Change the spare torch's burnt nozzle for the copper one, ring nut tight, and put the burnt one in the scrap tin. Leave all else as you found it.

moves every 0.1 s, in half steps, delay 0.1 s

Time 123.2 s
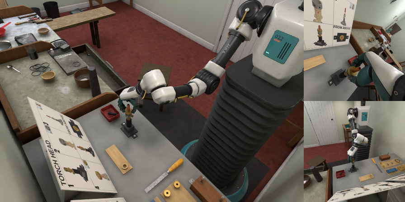C545 R483667400500600499408500540025t512527624i524567625m506567625r490543556l478542551e572644428

R505500495502528498500t512535485
R507500494502522498500
R507502494502516500500
R505502495500514500500t514534486
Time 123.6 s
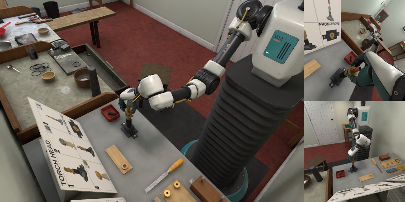C545 R483667400500600500420500560025t510527623i524567625m507568626r490543556l478542551e570641424

R505500495500512498500
R505502495500510498500
R505502495500508498500
R505502495500508498500t515534486
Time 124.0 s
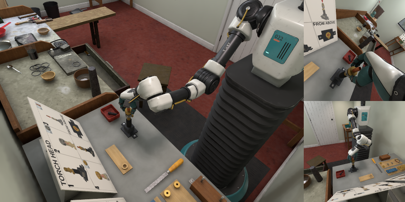C545 R483667400500600500425500566025t510527624i524567625m507568626r490543556l478542551e569639423

hold
hold
R505502495500508500500t516534485
R505500495500516500500
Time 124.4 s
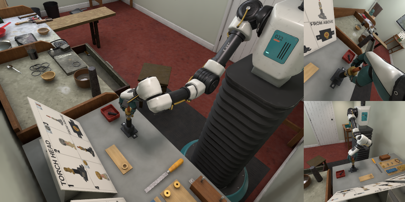C545 R483667400500600500427500569025t511527624i524567625m507568626r490543556l478542551e569639422

hold
Rt515536484m498479490
hold
R505502495500502498500
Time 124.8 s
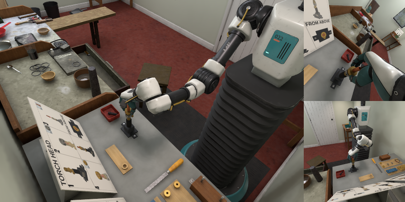C545 R483667400499600500432500573025t512527624i524567625m507568626r490543556l478542551e568638422

Rt506535484i497479492m499478490
R511500496t496523490
R515498493t495495503i499494498m500493497
R515498493t500479509i500505501m500505501
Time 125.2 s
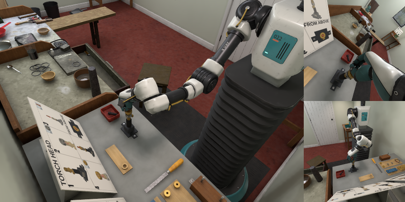C545 R482667400499600500433500574000t531557612i523560624m505562624r490543556l478542551e567637422

Rt500477509i500507501m500507501
R513502495502498498500t499477508i500508501m500508501
R508508498502496498500t492474507i500510500m500510500r500499502l500499502
Rt490475505i500509500m501509500r500499504l500499503
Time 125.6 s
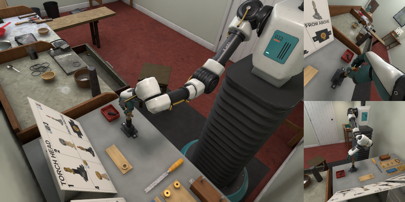C545 R483666399499600499433500574016t533538619i523569625m505571625r490543556l478542551e567637421

Rt485483503m501503500r501497505l501497504
R502500500500498500500t489495501i500501500m501499500r500499506l501499505
Rt493502500i500498500
R502500500500498500500m500499500r500501503l500500503
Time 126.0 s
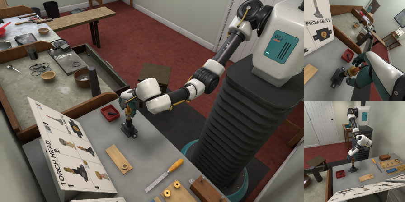C545 R483667400500600500431500573047t518515624i523578625m506577625r490540562l479539556e568638422

Rr500500502
Rr500500502l500500502
hold
hold
R504476499t500492500i500508500m500508500
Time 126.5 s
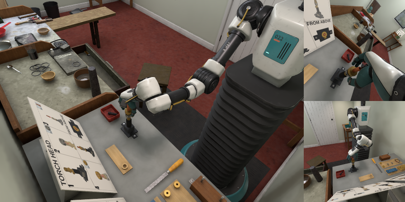C545 R483667400500600500431501572042t515518624i523575625m506576625r490541566l478539560e568638422

R504450499t500480500i500520500m500519500
R502436498t500472499i500528499m500529500
R504438499500498502500t500478499
R513438503497492507500
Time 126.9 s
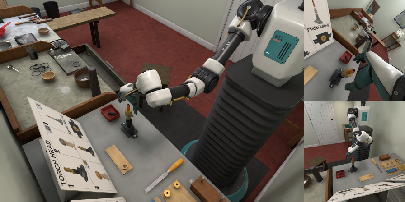C545 R483657400500600499431500572091t515494624i523601625m506601626r490541566l478539560e566636421

R524442509495486513500
R541448518492480520500
R554454526493476524500
R568462531493474526500
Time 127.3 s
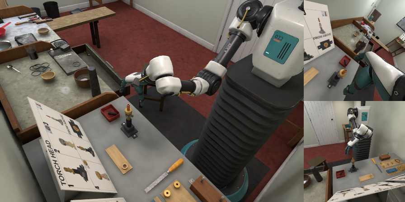C545 R489645402489599494423495564096t516488623i523605624m506607625r490541566l478539560e571640421

R570468533495474524500
R550482522497484515500
hold
hold
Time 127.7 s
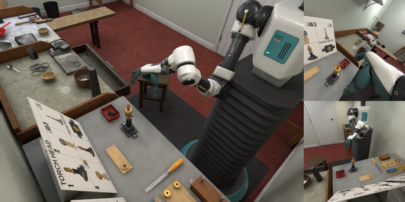C545 R500639407477597488416486552096t515488623i523605624m506607625r490541566l478539560e586649425

hold
hold
hold
hold
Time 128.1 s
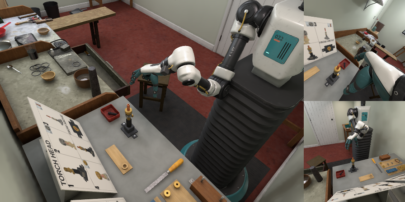C545 R499639407477597489416486552096t515488623i523605624m506607625r490541566l478539560e586649425

hold
hold
hold
hold
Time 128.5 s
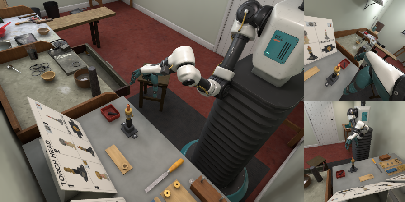C545 R499639407477597489416486553096t515488623i523605624m506607625r490541566l478539560e586649425

hold
hold
hold
hold
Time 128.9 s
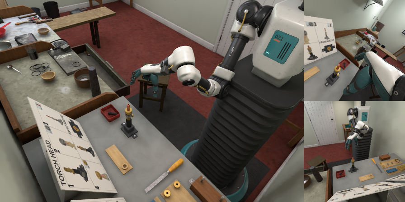C545 R499639407477597489416486553096t515488623i523605624m506607625r490541566l478539560e586649425

done
